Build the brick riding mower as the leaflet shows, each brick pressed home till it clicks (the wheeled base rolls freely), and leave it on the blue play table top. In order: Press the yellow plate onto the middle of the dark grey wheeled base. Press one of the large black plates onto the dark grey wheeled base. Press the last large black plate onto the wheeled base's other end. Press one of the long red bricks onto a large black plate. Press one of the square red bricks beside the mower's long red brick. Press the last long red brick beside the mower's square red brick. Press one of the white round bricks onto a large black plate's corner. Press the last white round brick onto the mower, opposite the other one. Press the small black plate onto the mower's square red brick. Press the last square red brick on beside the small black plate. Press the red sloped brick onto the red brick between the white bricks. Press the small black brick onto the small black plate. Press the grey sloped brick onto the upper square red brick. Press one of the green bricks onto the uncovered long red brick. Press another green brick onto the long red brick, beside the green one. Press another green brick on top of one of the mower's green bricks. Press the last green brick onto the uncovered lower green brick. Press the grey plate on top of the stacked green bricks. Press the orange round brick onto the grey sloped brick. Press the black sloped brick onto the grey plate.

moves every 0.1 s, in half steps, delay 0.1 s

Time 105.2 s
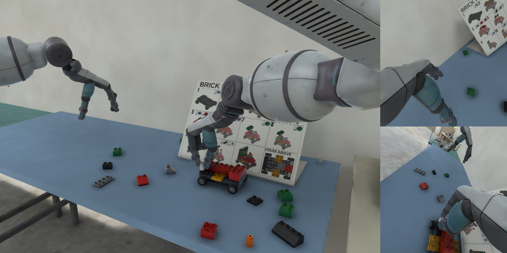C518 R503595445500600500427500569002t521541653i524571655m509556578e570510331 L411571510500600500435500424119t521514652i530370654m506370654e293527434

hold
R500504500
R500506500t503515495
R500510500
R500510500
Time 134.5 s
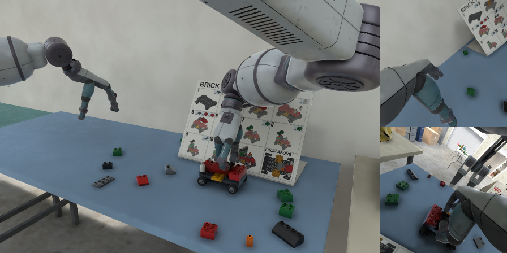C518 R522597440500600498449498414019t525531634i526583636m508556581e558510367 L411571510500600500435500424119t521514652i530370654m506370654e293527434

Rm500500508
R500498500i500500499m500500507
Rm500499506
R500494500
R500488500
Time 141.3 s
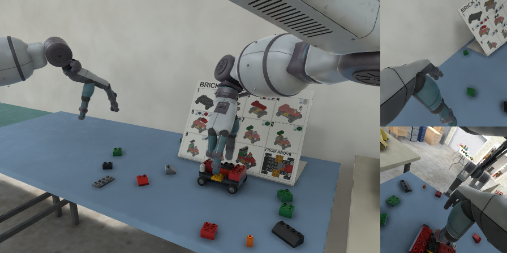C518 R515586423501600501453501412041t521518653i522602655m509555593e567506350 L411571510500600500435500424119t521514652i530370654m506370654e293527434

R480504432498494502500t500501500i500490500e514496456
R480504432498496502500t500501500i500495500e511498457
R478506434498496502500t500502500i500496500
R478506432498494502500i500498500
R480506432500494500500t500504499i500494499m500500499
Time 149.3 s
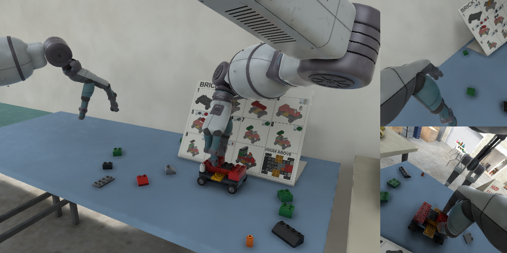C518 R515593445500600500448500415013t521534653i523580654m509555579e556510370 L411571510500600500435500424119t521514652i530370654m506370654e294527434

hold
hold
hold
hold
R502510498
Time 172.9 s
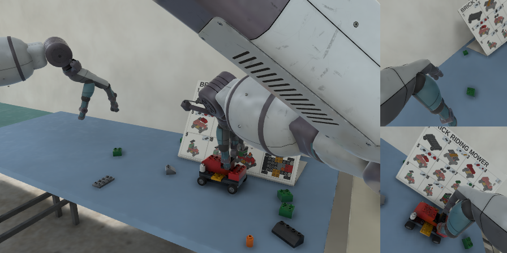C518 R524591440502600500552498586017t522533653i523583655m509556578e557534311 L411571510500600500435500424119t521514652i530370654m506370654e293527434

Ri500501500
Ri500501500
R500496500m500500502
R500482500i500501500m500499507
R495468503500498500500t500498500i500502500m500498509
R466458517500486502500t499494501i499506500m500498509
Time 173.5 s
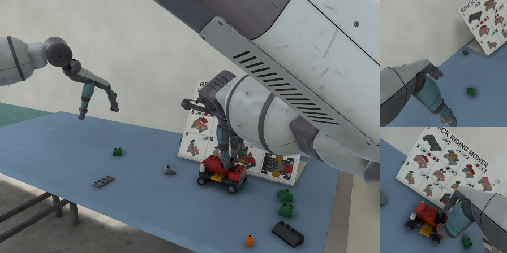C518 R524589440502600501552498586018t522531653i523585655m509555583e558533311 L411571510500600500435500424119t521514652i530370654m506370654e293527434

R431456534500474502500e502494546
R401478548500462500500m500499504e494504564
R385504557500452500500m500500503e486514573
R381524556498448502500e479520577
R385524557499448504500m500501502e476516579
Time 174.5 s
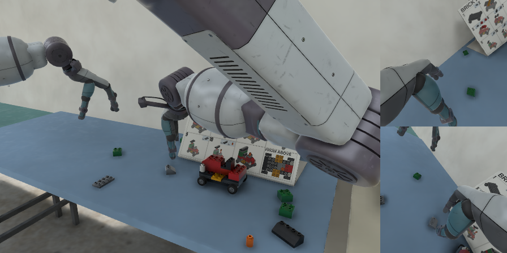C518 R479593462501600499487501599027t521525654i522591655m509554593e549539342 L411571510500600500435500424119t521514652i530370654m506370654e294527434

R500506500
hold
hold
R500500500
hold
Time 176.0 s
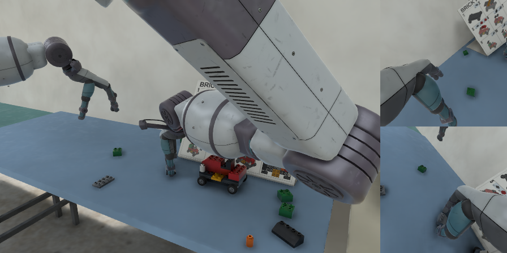C518 R478607462500600500486500599027t521526654i522591655m509554593e545543341 L411571510500600500435500424119t521514652i530370654m506370654e293527434

Rt500503500i500498500
Rt500507500i500494500
Rt500510499i501491500
Rt500511499i501489500
Rt500505500i501494500
Rt500501499i500497499
Rt501509497i501490497m500500497
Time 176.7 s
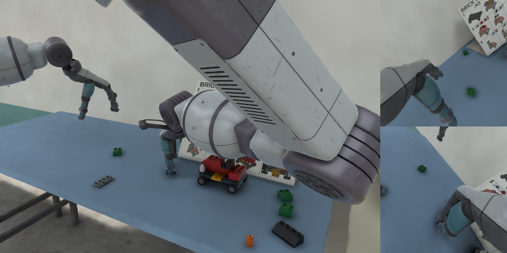C518 R478606462500600500486500599014t521534654i523583655m509554593e545543341 L411571510500600500435500424119t521514652i530370654m506370654e293527434

Rt502517495i503483495m500499496
Rt502519495i503482495
Rt502519495i503481495m500500496
Rm500500496
Rm500500496
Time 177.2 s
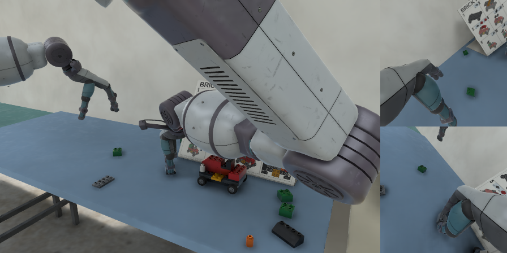C518 R478606462500600500486500599012t521535653i523581655m509554588e545543341 L411571510500600500435500424119t521514652i530370654m506370654e293527434

Rm500500496
R500498500
R500484500m500500496
R502462500500502500500e513486507
R507428497500514500500m500501497e515482505
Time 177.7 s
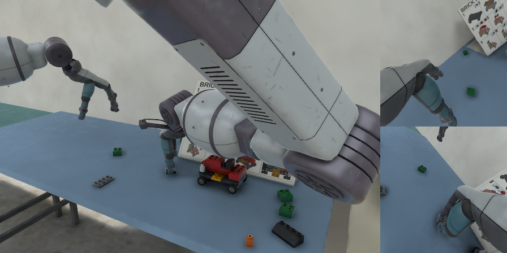C518 R478604462500600500486500599012t521535653i523581655m509554582e546542341 L411571510500600500435500424119t521514652i530370654m506370654e293527434

R518404492498528500500e512486501
R547398480498542500500e518486483
R578412464500550500500t503519495m500501499e524486464
R605442453500554500500e527486444
R618472446498556500500e522488435
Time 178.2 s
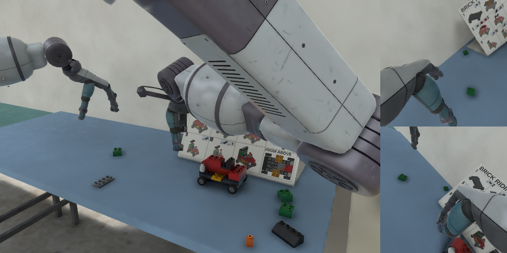C518 R490581457500600501519499598013t521535653i523581655m509555579e552538334 L411571510500600500435500424119t521514652i530370654m506370654e293527434

R616496446498552500500e519490434
R605514453498544498500e513494441
R566528470498528498500e504500462
R529532488498512498500
R507524495
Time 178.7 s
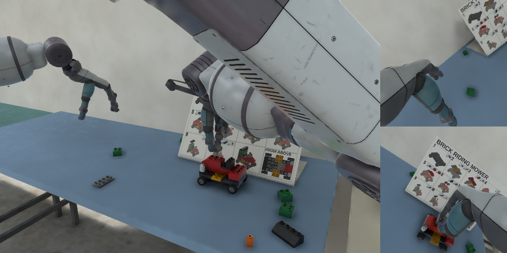C518 R515582445499600501554500584013t521535653i523581655m509556579e555537321 L411571510500600500435500424119t521514652i530370654m506370654e293527434

hold
hold
hold
hold
R500502500
R500504500
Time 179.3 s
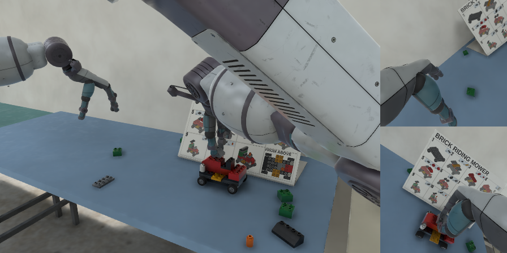C518 R515584445500600500554500584013t521535653i523581655m509556579e554537320 L411571510500600500435500424119t521514652i530370654m506370654e293527434

R500508500500498498500
R500510500
hold
hold
hold
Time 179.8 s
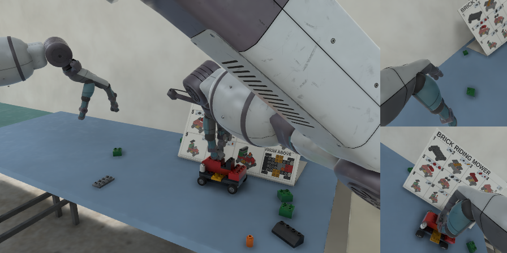C518 R515586445501600500553499585013t521535653i523581655m509556579e554538320 L411571510500600500435500424119t521514652i530370654m506370654e293527434

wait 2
Rt503522494i503478493
Rt503523493
R500502500500498500500
R500504500
R500506498
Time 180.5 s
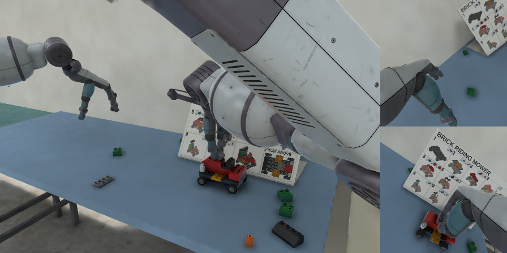C518 R515586445501600500553499585013t522535653i523581655m509556579e554537320 L411571510500600500435500424119t521514652i530370654m506370654e293527434

R500508498
R500508500
R500512500
R500516498
R500518498
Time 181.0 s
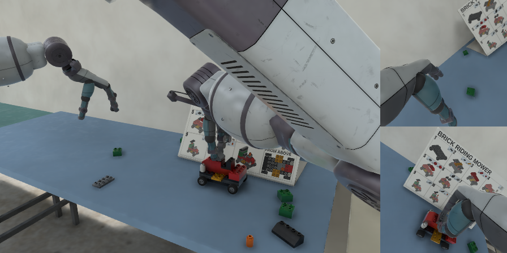C518 R515587445501600501553499585013t522536653i523581655m509556579e554538319 L411571510500600500435500424119t521514652i530370654m506370654e293527434

R500518498
R498520498
R500522498
hold
hold
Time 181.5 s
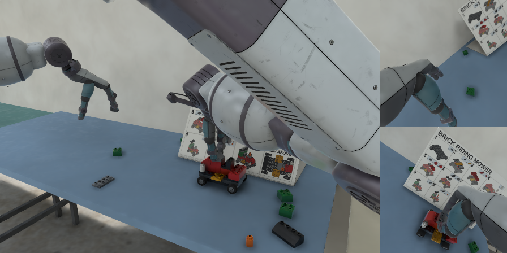C518 R515588445501600501553498585012t522536653i523581655m509556579e553538319 L410571510500600500435500424119t521514652i530370654m506370654e293527434

R502514498
R502508498t502517496i503482495
R502504500t500506499i501494499
R502500500t500499500i500501500
R502500500
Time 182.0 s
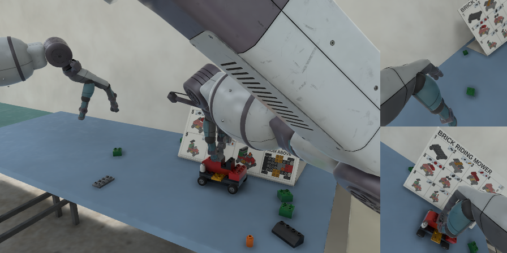C518 R515587445501600500553499585014t521534653i523582655m509556579e554538319 L411571510500600500435500424119t521514652i530370654m506370654e293527434

hold
R500500502t500500499i500501500
Rt500499500i499502500
R500500500
Ri500501500
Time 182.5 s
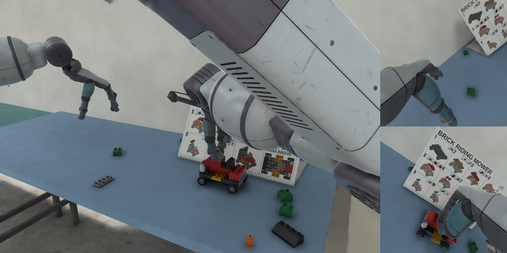C518 R515587445501600500553499585018t521532653i523585655m509556579e554538319 L411571510500600500435500424119t521514652i530370654m506370654e293527434

hold
hold
R500486500
R507470497500504500500
R533462481500518500500t500495500i499505500m500499505e513482488
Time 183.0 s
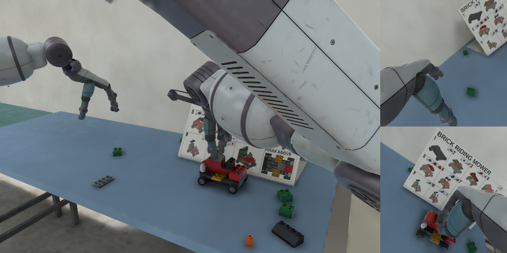C518 R516584445501600501554499584018t521532653i523585655m509556579e554537320 L411571510500600500435500424119t521514652i530370654m506370654e293527434

R562468462500536500500t500494500i499506500m500500507e514482472
R590488446500554502500m500500507e509490461
R602514437498566502500m500500507e499504459
R609528434498570500500m500499506e492510461
R606534437498572500500m500500503e488510469
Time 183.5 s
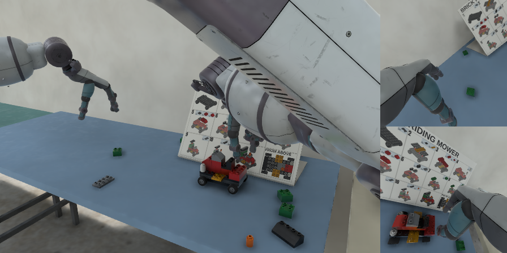C518 R539582431500600501588500548026t521526653i522591655m509554590e556536309 L411571510500600500435500424119t521514652i530370654m506370654e293527434

R597542442498566500500m500500503e487514477
R583546451498556498500e487516485
R550548468498536498500
R521536486498516498500
R507522497
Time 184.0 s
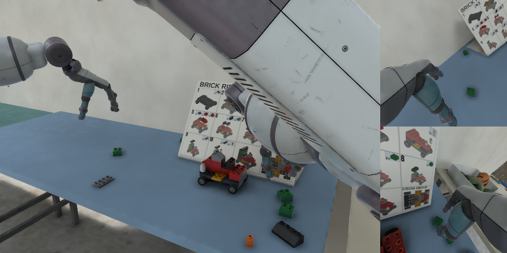C518 R557593420499600500600501509026t521526653i522591655m509554592e552539305 L411571510500600500435500424119t521514652i530370654m506370654e293527434

hold
hold
hold
hold
R505510497
R509522496500502500500
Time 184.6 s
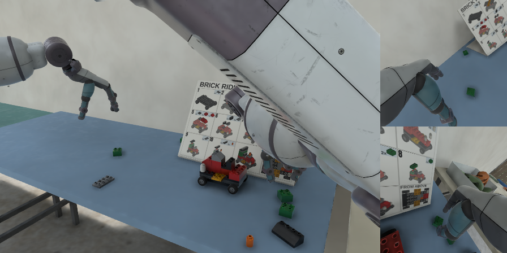C518 R557594421500600500600500509026t521526653i522591655m509554592e552540305 L411571510500600500435500424119t521514652i530370654m506370654e293527434

R511538494
R511550494500502500500
R509546496
R504530499e498502500
R500514500
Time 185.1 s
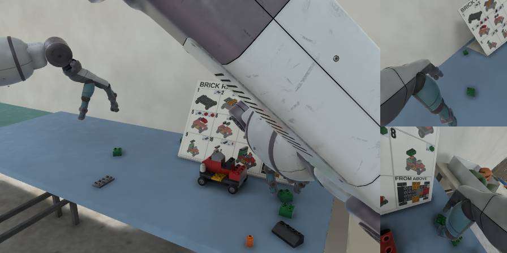C518 R560605420500600500600500507026t521526653i522591655m509554592e550542304 L411571510500600500435500424119t521514652i530370654m506370654e293527434

hold
hold
Rt500501501i500497500
Rt500505500i501493500
Rt500508500i501491500
Rt500510500i501489500
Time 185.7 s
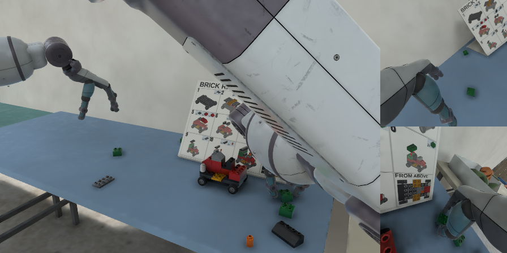C518 R560606419500600500600500507022t521529653i522587655m509554592e550542304 L411571510500600500435500424119t521514652i530370654m506370654e293527434

Rt500510500i501494500
Rt500499500i500498500
Rt501506498i501491497m500500499
Rt502513496i503483495m500499496
Rt502520494i503480493
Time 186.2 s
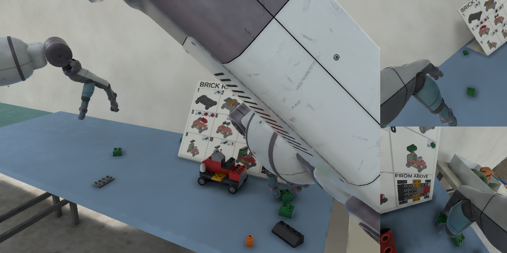C518 R560606419500600500600500507014t521533653i523580655m509554592e550542304 L411571510500600500435500424119t521514652i530370654m506370654e293527434

Ri503482494m500500496
Rt502521494i503480494m500500496
Rm500500496
Rm500500496
R500498500
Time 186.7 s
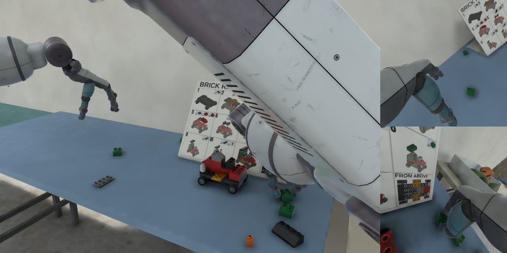C518 R560606419500600500600500507013t521534653i523580655m509554585e550542304 L411571510500600500435500424119t521514652i530370654m506370654e293527434

R500484500t503520495m500500496
R500468500500496500500
R495440505500482500500
R485420511500464500500m500501498
R466414525500446500500e538448486
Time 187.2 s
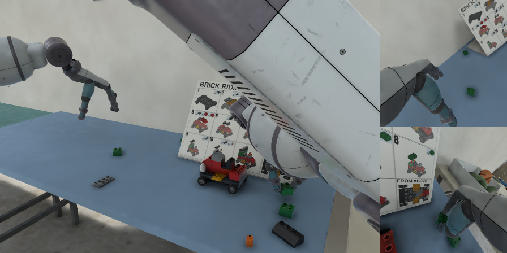C518 R559596420501600500599499517013t521534653i523580655m509554581e554537302 L411571510500600500435500424119t521514652i530370654m506370654e293527434

R446426541500432502500e536450496
R429444554500428502500e527464508
R419462560500428502500e518478518
R419476560502434502500e512488527
R426486555502444502500e508494530
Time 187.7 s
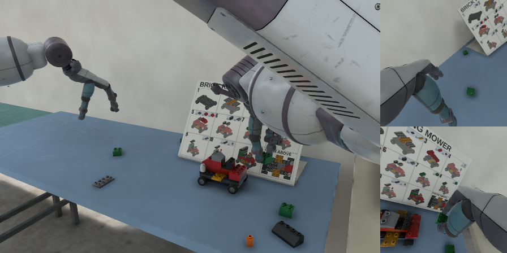C518 R542580433501600499570500571013t521534653i523580655m509555579e561528306 L411571510500600500435500424119t521514652i530370654m506370654e294527434

R449504538502466502500
R475514521502486502500
R490516506
R498506502
hold
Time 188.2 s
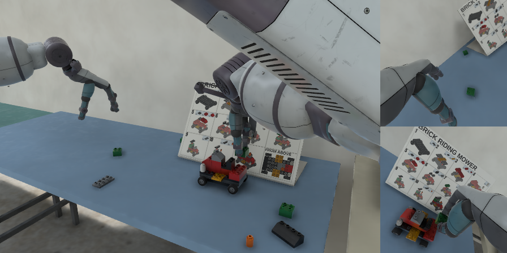C518 R532581440501600499554500584013t521534653i523580655m509555579e560530310 L411571510500600500435500424119t521514652i530370654m506370654e293527434

hold
hold
R500508500
R498516500
R498530500
R500536500
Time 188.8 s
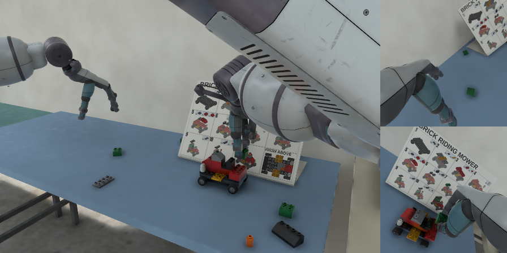C518 R532584440500600500554500584013t521534653i523580655m509555579e559531309 L411571510500600500435500424119t521514652i530370654m506370654e293527434

R500532500
R500520500
R500510500
hold
hold
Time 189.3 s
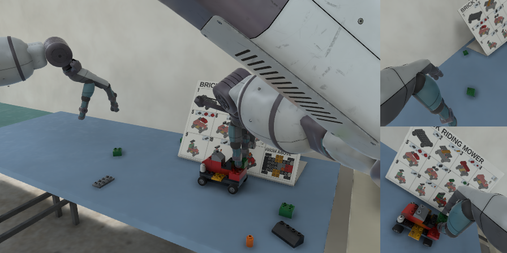C518 R532590440500600500554500584013t521534653i523580655m509555579e558533309 L411571510500600500435500424119t521514652i530370654m506370654e293527434

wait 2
R498500502
hold
R498502502500498500500
R500504500
R500506500
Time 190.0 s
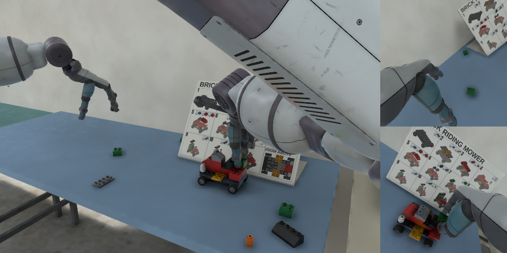C518 R532590440500600500553500585013t521534653i523580655m509555579e558533309 L411571510500600500435500424119t521514652i530370654m506370654e293527434

R500506500
R498508500
R498514498
R498518498
R498520498
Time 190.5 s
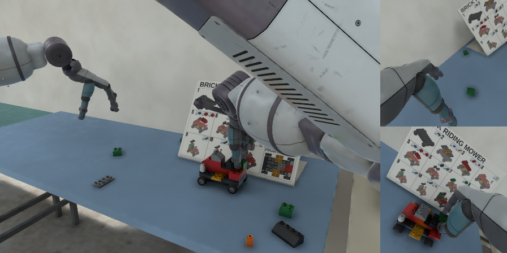C518 R532592440500600500553500585013t521534653i523580655m509555579e557534309 L411571510500600500435500424119t521514652i530370654m506370654e293527434

R498518498
hold
R501516496
hold
hold
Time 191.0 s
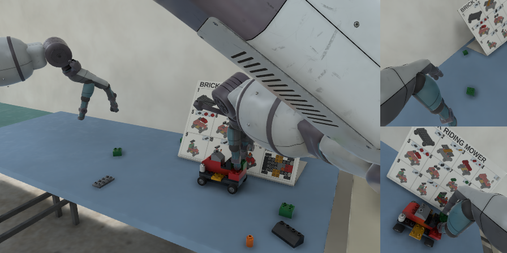C518 R532592440500600500553500585013t521534653i523580655m509555579e557534309 L410571510500600500435500424119t521514652i530370654m506370654e294527434

R500512498e504498501
R500506498t501515496i502484495m500501499
R500502498t501505499i501494499m500501500
R500500500t500499500i500501500m500499500
R500500500m500499501
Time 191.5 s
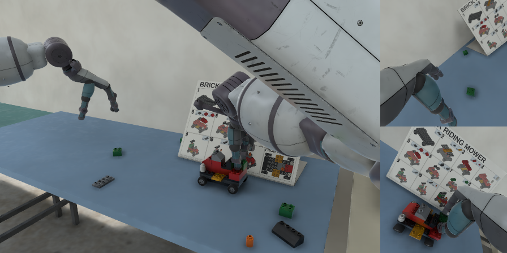C518 R532592440500600500553500585015t521533653i523581655m509556579e558533309 L411571510500600500435500424119t521514652i530370654m506370654e293527434

hold
Rt500499500i500501500
Rt500497500i499502500
Ri500502500
Ri500502500
R500498500t501500500m500499506 L498500500
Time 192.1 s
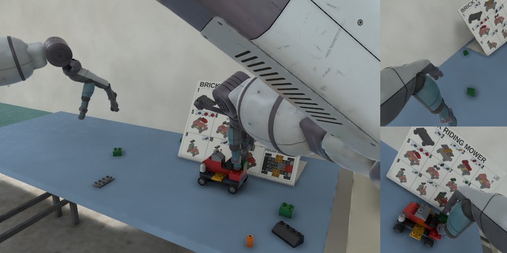C518 R532592440500600500553500585020t521530653i523584655m509555580e558533309 L411571510500600500435500424119t521514652i530370654m506370654e293527434

R500484500m500500507 L486498497
R498466502t500499500i499502500m500500508 L470494495
R484442509500498500500t500496500i499505500m500500507 L444488492e455464472
R467426517500494500500i499505500m499500506 L421482489e448472448
R437434535500488500500m499500503 L400476488e460514413
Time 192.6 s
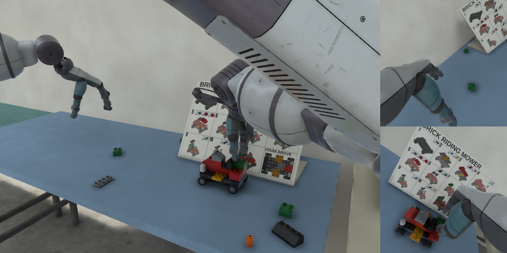C518 R529580442500600501551499586024t521527653i522589655m509554591e559531312 L400568509500600501435501424119t521514652i530370654m506370654e285521427

R405462551498484500500t500498500m500500502 L387476485e465526398
R390486562498482500500m500500501 L388478486e463508408
R387498565500480500500 L400478488
R386508563500480500500e459530591 L428486492
R386508563500480500500e457524593 L456490494
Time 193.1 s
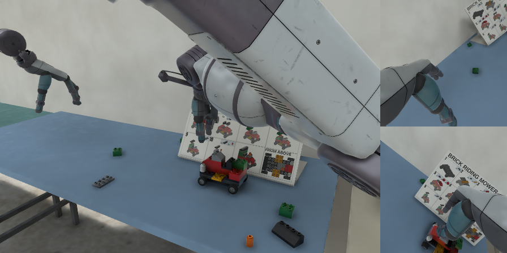C518 R500576457500600500536500593027t521525653i522591655m508554593e551538336 L373562505501600501435501424119t521514652i530370654m506370654e276523405

R388506563500480500500e451522592 L480494498
R386508561500480500500e446522588
R386508561500480500500e444518586
R386508561502480500500e441514583
R388504563502480500500e439508583
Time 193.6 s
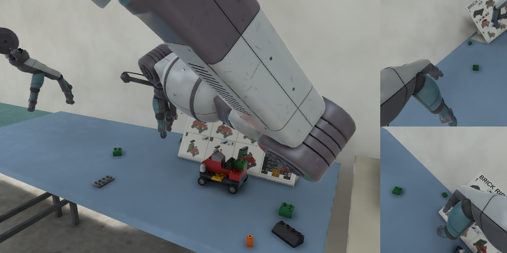C518 R470578474501600499518500598027t521525653i522591655m508554593e536543360 L370561505500600500435500424119t521514652i530370654m506370654e275523403

R388506561502480500500e435506580
R386506561502480500500e432502577
R386508561502480502500e430498577
R388512561502480502500e427496572
R392522560502480500500e424498565
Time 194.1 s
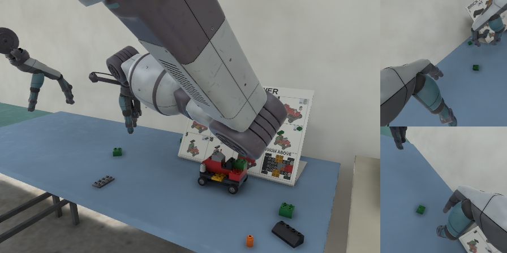C518 R439580491500600499499501600027t521525653i522591655m508554593e517543382 L370561505500600500435500424119t521514652i530370654m506370654e275522403

R411542550502482500500e432502546
R435564535502486502500e448510523
R466564517502492502500
R490546506
R502524498502498502500
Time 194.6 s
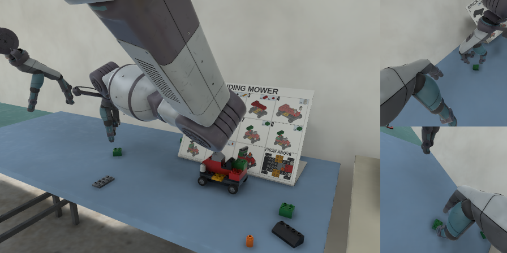C518 R423593500501600499488501599027t521525653i522591655m508554593e504544389 L370561505500600500435500424119t521514652i530370654m506370654e275523403

R503510497 L500500500
R502502498502500500500
hold
hold
hold
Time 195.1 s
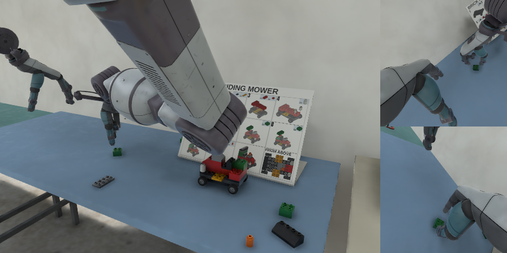C518 R424594500500600500487500599027t521525653i522591655m508554593e505545388 L370561505500600500435500424119t521514652i530370654m506370654e275523403

R502510502
R501524504
R501542504500502500500
R501552504
R499546504500502500500
